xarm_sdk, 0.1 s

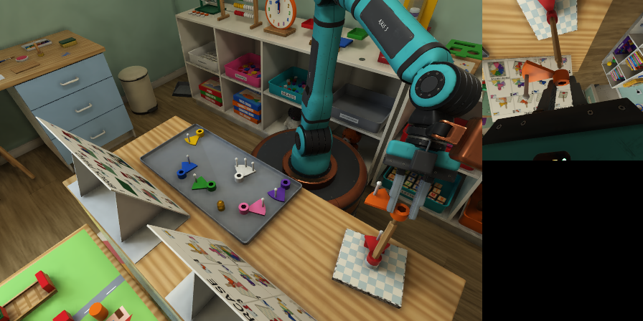R 702 -2 238, 55 -30 -78, 47 88 0, 26. Camera 1014 -282 688, -72 -3 -69, 1 100 -6
arm.set_servo_cartesian([701.8, -1.6, 238.3, -180.0, 39.0, 152.0])
arm.set_gripper_position(202)

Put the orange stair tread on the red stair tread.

arm.set_servo_cartesian([701.4, -1.5, 234.6, -179.9, 38.9, 152.0])
arm.set_gripper_position(4)
